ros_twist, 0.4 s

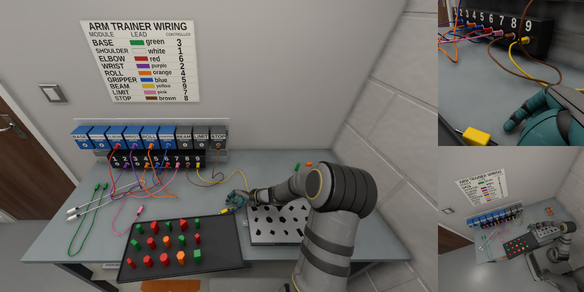R 425 111 11, -27 59 -77, 91 41 0, 13, tips 13 21 104, 13 57 105, 5 36 62. Base. Camera 25 158 667, 77 -1 -63, -1 -100 0

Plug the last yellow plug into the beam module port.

twist: {linear: {x: 0.046, y: 0.024, z: 0.001}, angular: {x: 0.02, y: 0.01, z: 0.13}}
gripper: {position: 0.013}
thumb: {thumb_x: 0.000, thumb_y: 0.000, thumb_z: 0.000}
index: {index_x: -0.003, index_y: 0.003, index_z: 0.002}
middle: {middle_x: 0.000, middle_y: 0.000, middle_z: 0.000}
cmd_vel: {linear: {x: 0.000, y: 0.000}, angular: {z: 0.000}}
